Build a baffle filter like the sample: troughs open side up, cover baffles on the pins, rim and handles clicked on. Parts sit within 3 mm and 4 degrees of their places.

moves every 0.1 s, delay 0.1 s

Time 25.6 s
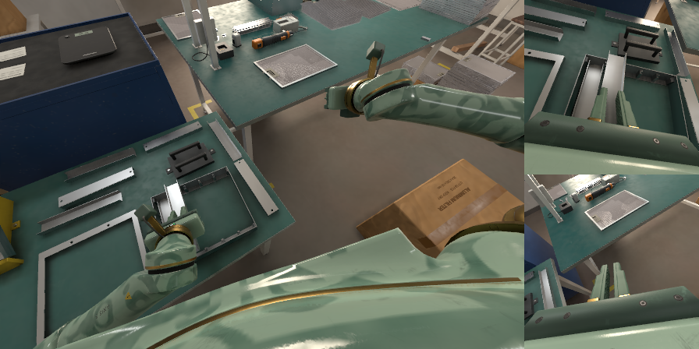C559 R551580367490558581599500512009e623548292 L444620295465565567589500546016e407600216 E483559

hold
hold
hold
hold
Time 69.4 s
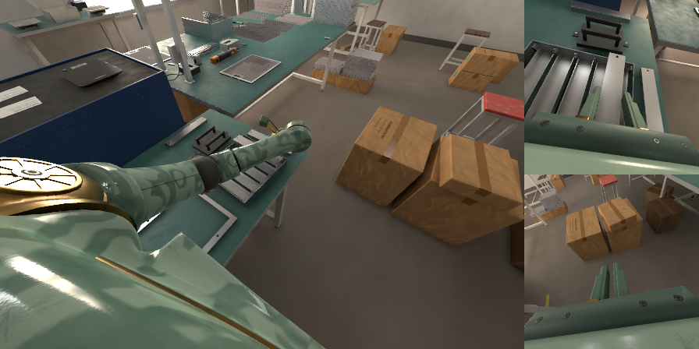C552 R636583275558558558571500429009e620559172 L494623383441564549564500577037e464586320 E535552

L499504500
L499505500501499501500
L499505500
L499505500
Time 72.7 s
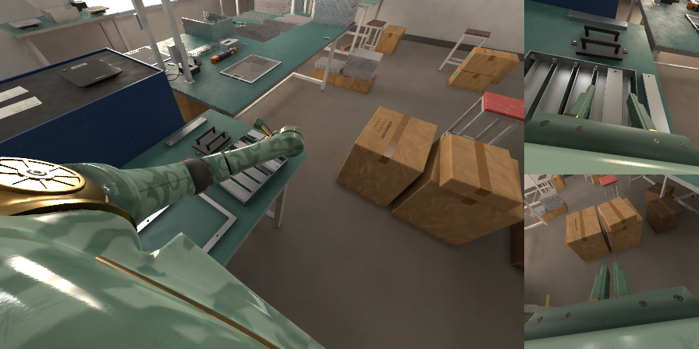C552 R636583275558558558571500429009e620559172 L485622384444559558572500569056e447587320 E535552

L452500502500519500500
L452501501500519500500
L453501501500519500500
L453500501500519500500
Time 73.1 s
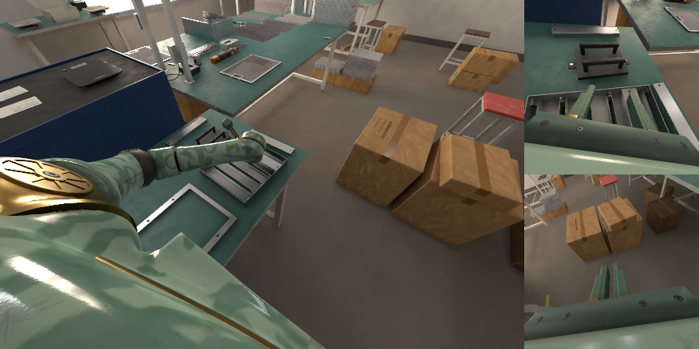C552 R636583275558558558571500429009e620559172 L465622386462558572588500547056e416575321 E535552

L453500502500518500500
L454500502500518500500
L454500501500518499500
L455500501500518499500
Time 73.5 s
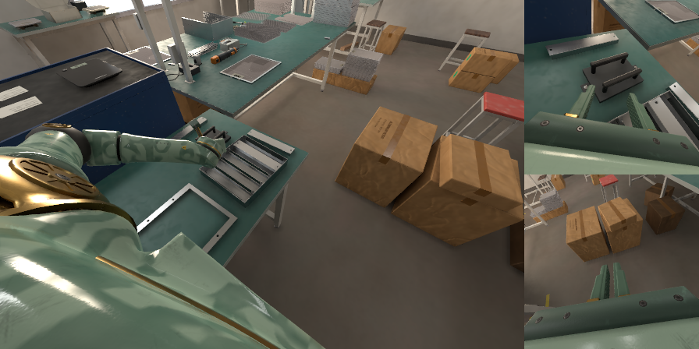C552 R636583275558558558571500429009e620559172 L445622387483558580598500521056e395552316 E535552

L454499502500519499500
L454499502500519499500
L454499501500519500500
L456499500500518500500
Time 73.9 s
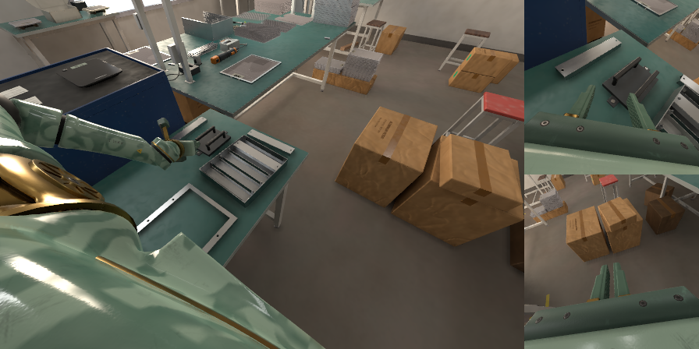C552 R636583275558558558571500429009e620559172 L428622388503557582600499497056e389536313 E535552

L458499500500517500500
L460499500501516500500
L460499500501516500500
L459500500501517500500
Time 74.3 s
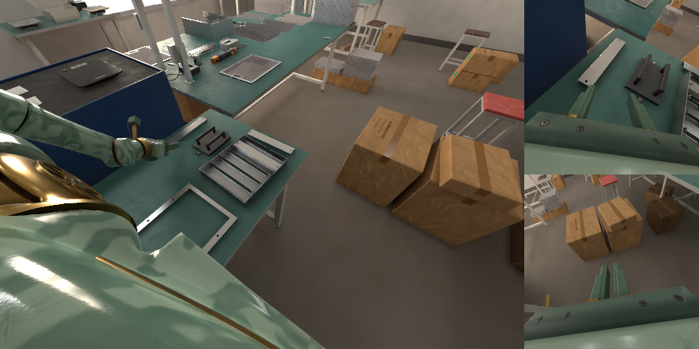C552 R636583275558558558571500429009e620559172 L410621388523557579596500473056e387527310 E535552

L461500499501517500500
L468501498500515500500
L477500498499510500500
L487500498499506500500
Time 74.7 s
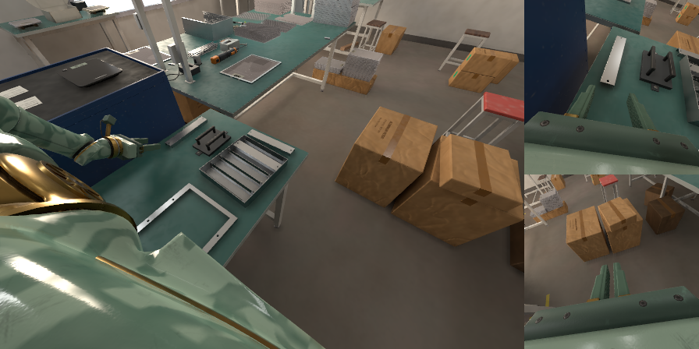C552 R636583275558558558571500429009e620559172 L393622387541557571586501449056e387531311 E535552

L493499499500503500500
L495500500501502499500
L496500500
L498500500500501500500
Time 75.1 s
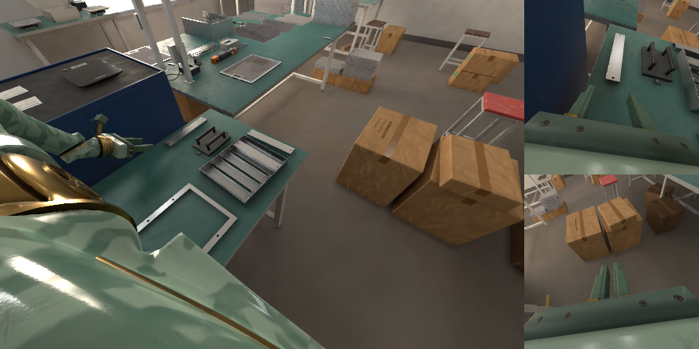C552 R636583275558558558571500429009e620559172 L389622387545557569583500445056e387534311 E535552

hold
hold
hold
hold
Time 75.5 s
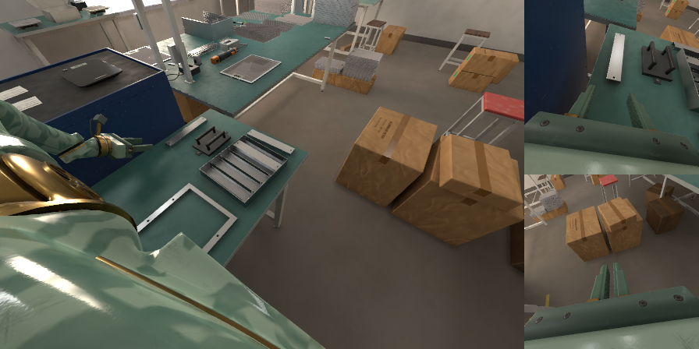C552 R636583275558558558571500429009e620559172 L389622387546557568583500444056e387534311 E535552

B503500500
B508500500
B513500500
B517500501
B521499501
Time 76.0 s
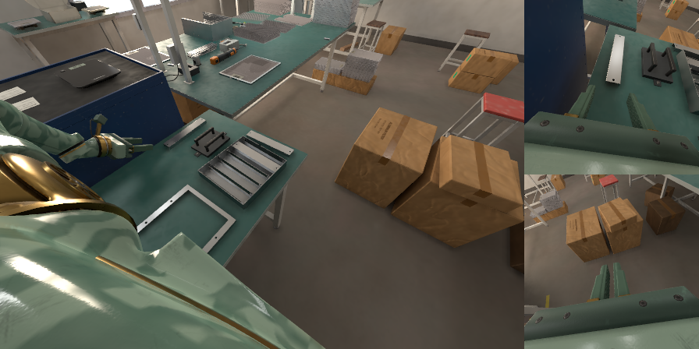C552 R636583275558558558571500429009e620559173 L389622387546557568583500444056e388534312 E535552

B524499500
B526500500
B529500501
B531499501
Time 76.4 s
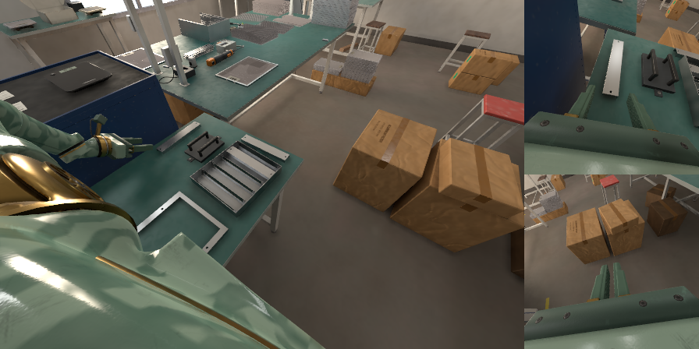C552 R636583275558558558571500429009e621559174 L389622387545557568583500444056e388534312 E535552

B533499501
B533500500
B533500501
B532499501
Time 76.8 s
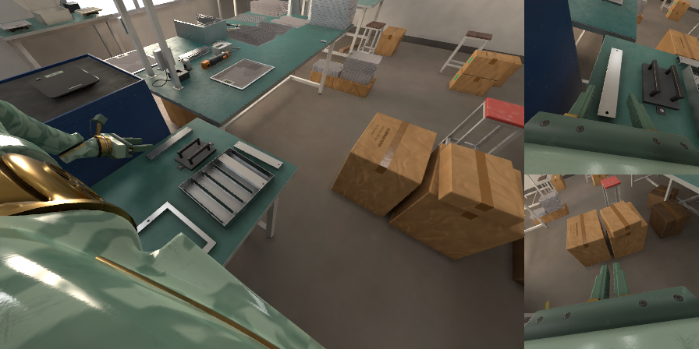C552 R636583275558558558571500429009e621559174 L389622387545557568583500444056e388534312 E535552

B530499501
B528499500
B526500500
B523500501
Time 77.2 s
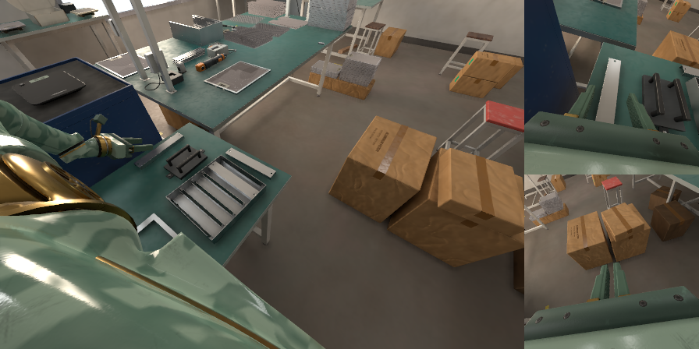C552 R636583275558558558571500429009e620559173 L389622387545557568583500444056e388534312 E535552

B520500501
B516499500
B511500500
B506500500
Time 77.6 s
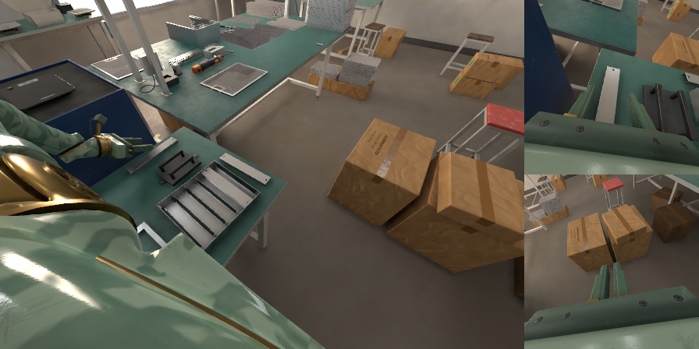C552 R636583275558558558571500429009e620559173 L389622387545557568583500444056e387534311 E535552

hold
hold
hold
hold
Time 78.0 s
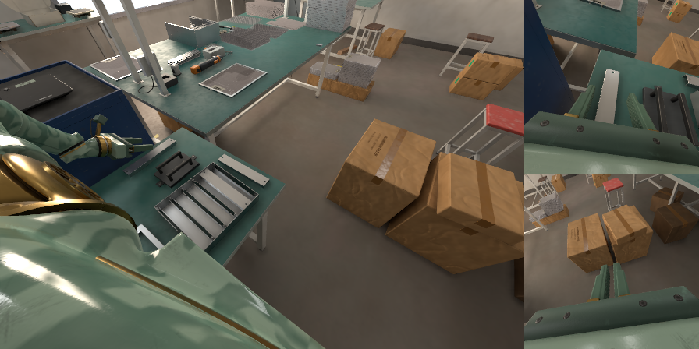C552 R636583275558558558571500429009e620559172 L389622387546557568583500444056e388534311 E535552

hold
L499513498
L498526497
L498531497
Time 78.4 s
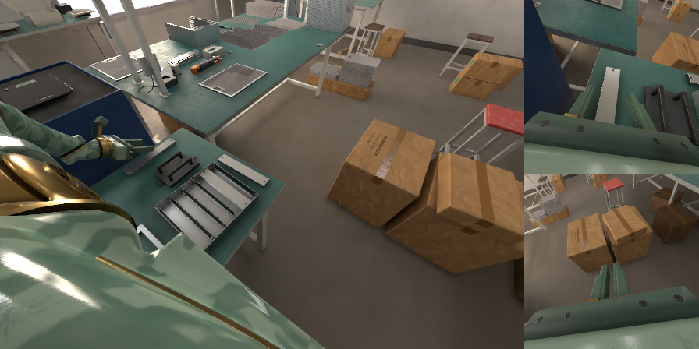C552 R636583275558558558571500429009e620559173 L389625387546557568583500444056e387536311 E535552

L498525499
L499514500
L500505500
L500500500
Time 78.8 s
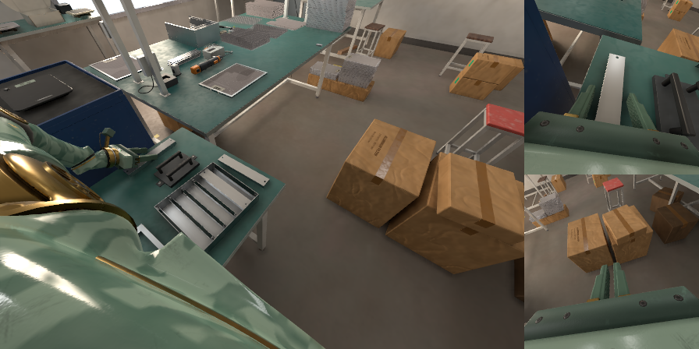C552 R636583275558558558571500429009e620559172 L388634386546557568583500444056e389547311 E535552

hold
hold
L500499500500500500471
hold
hold
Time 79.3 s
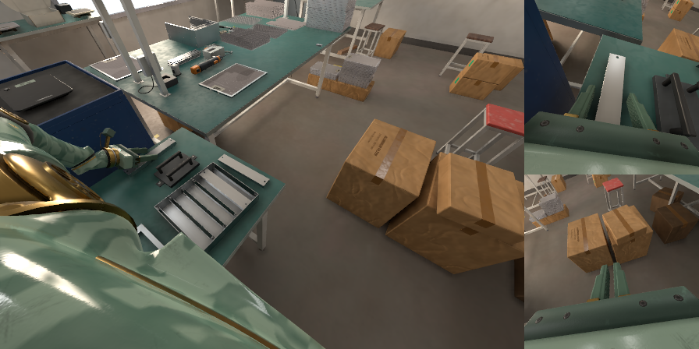C552 R636583275558558558571500429009e620559172 L388634386546557568583500444045e389547311 E535552

hold
L500497499
L500485499
L502471499
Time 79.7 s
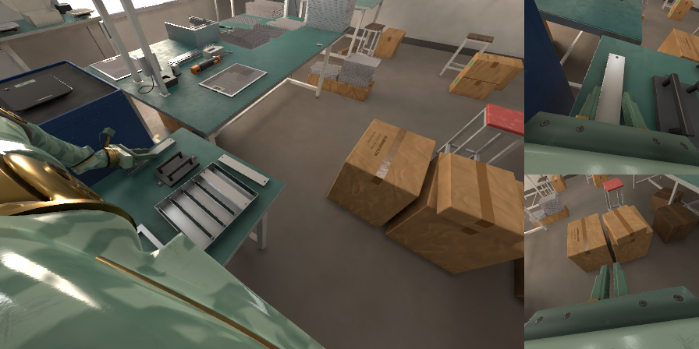C552 R636583275558558558571500429009e620559172 L388632386545557568583500445037e389544311 E535552

L513463497500498500500
L526466493500496500500
L539479490500494500500
L548492488499493500500
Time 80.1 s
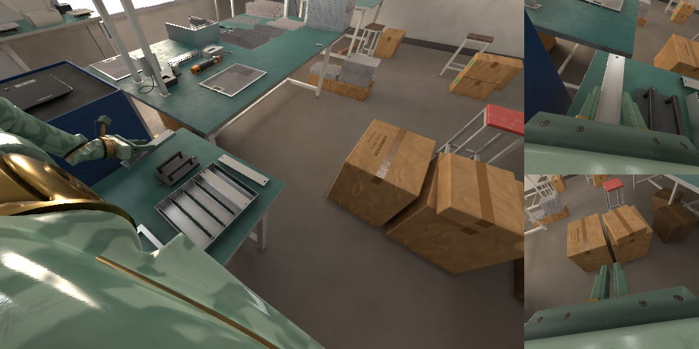C552 R636583275558558558571500429009e620559173 L398619384541557571586501450037e387525310 E535552

L552500487499492500500
L553500486499492500500
L552500486499493499500
L553500486499493499500
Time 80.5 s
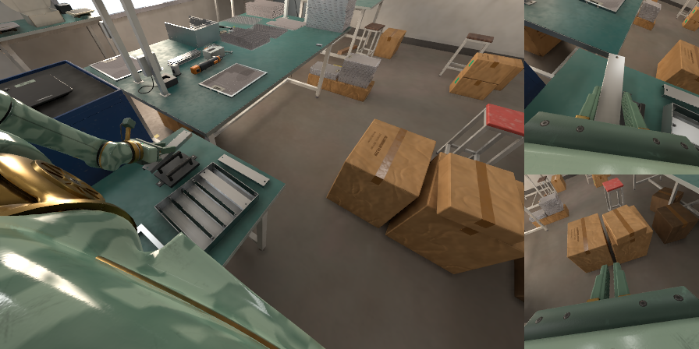C552 R636583275558558558571500429009e620559172 L420619379532558575592500461037e387522309 E535552

L551500487499492500500
L551500487499492501500
L550501487499492500500
L550501487499492500500
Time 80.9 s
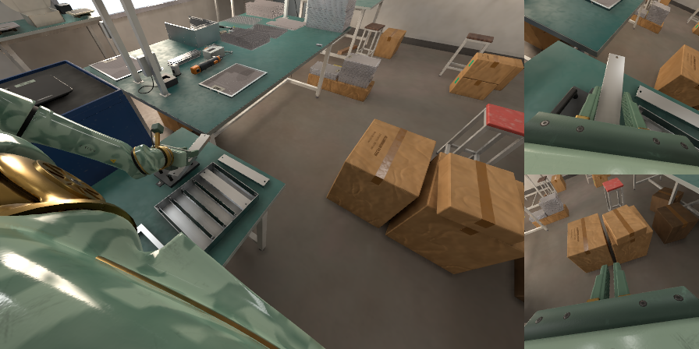C552 R636583275558558558571500429009e620559172 L442619373523558578596499472037e388530312 E535552

L549500487499492500500
L551500486499492500500
L551500487500491500500
L551500487500491500500
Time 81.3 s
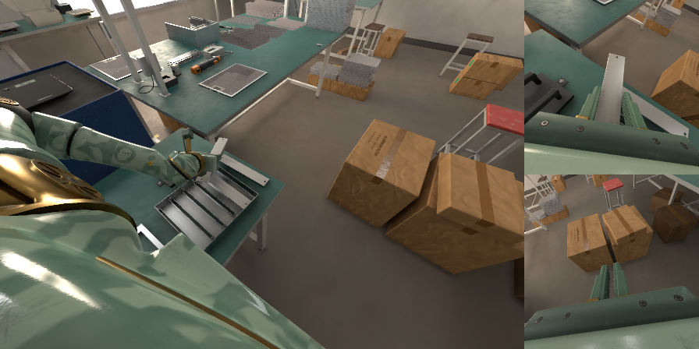C552 R636583275558558558571500429009e620559172 L463619368513559580599499484037e393551315 E535552

L552499487500492501500e537560509
L552499487500492501500e545558507
L551499488500492500500
L551499487500492500500
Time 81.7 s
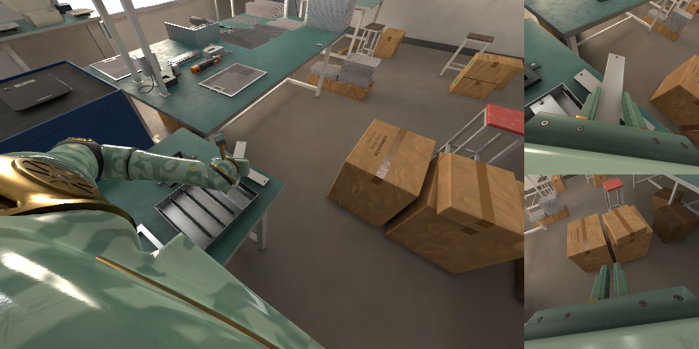C552 R636583275558558558571500429009e620559172 L485620362503560580600500496037e411575317 E535552

L550499487500492500500
L549499487500492500500
L537499490500494500500
L523499493500497500500
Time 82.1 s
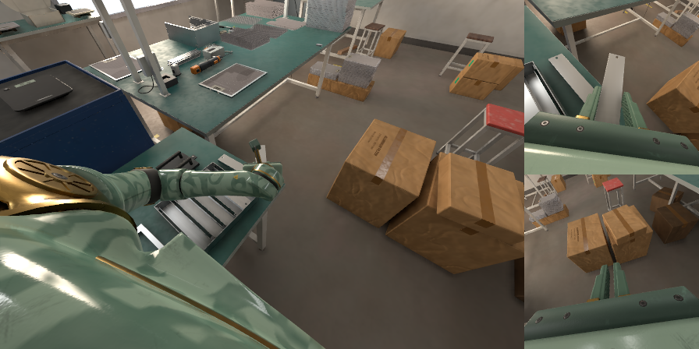C552 R636583275558558558571500429009e620559172 L502620358495560580600500507037e430589315 E535552

L511499497500498500500
L506499498
L505500498
L505500498500499500500
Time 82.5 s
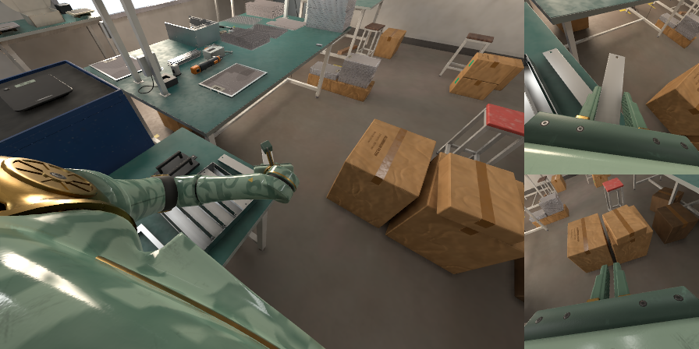C552 R636583275558558558571500429009e620559172 L507620356492561579600500509037e439594312 E535552

L503499499
hold
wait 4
L499500499
hold
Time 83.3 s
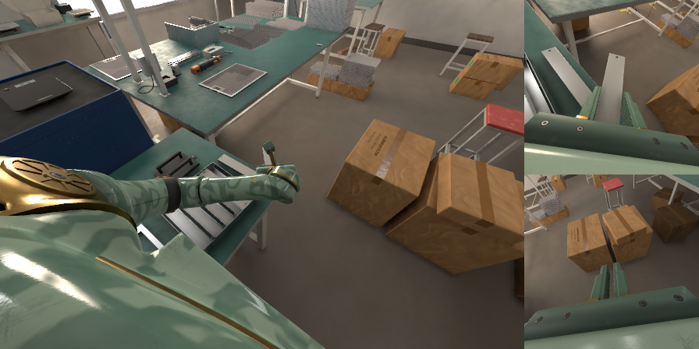C552 R636583275558558558571500429009e620559172 L508620356492561579599500510037e441595312 E535552

hold
hold
B500499503
B502495510
B504490522
